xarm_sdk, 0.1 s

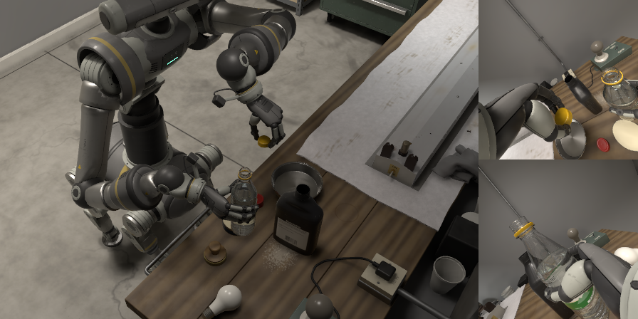R 681 -222 173, 54 81 -21, 83 -55 1, 46, tips 11 13 105, 17 72 106, 3 71 105, -10 74 102, -24 80 90. L 652 -124 281, 0 0 -100, -99 -16 0, 26, tips 13 -18 104, 20 -57 105, 5 -56 105, -8 -35 51, -18 -34 46. Camera 1106 -824 1106, -41 54 -73, 79 61 1
right.set_servo_cartesian([680.8, -221.5, 173.1, 176.7, -78.0, 59.7])
right.set_gripper_position(486)
right.move_thumb(11.2, 13.3, 104.5)
right.move_index(17.1, 72.5, 106.1)
right.move_middle(3.2, 71.5, 105.1)
right.move_ring(-10.5, 74.5, 102.2)
right.move_little(-23.5, 80.1, 89.8)
left.set_servo_cartesian([651.6, -124.2, 280.9, -180.0, -0.3, -80.8])
left.set_gripper_position(271)
left.move_thumb(12.6, -18.4, 104.2)
left.move_index(20.0, -57.3, 105.0)
left.move_middle(4.9, -56.2, 104.9)
left.move_ring(-8.4, -35.2, 50.8)
left.move_little(-17.7, -34.1, 45.6)

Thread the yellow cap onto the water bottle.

right.set_servo_cartesian([668.1, -185.3, 169.7, 176.7, -78.0, 61.1])
right.set_gripper_position(328)
right.move_thumb(14.4, 41.7, 97.8)
right.move_index(16.5, 57.2, 105.6)
right.move_middle(3.4, 65.0, 104.2)
right.move_ring(-10.3, 70.9, 102.1)
right.move_little(-23.4, 80.6, 90.0)
left.set_servo_cartesian([652.6, -114.2, 287.6, -179.7, 0.2, -71.3])
left.set_gripper_position(106)
left.move_thumb(13.6, -35.9, 100.2)
left.move_index(18.7, -47.4, 103.0)
left.move_middle(4.9, -48.3, 101.8)
left.move_ring(-8.8, -35.2, 49.2)
left.move_little(-17.7, -34.1, 44.0)
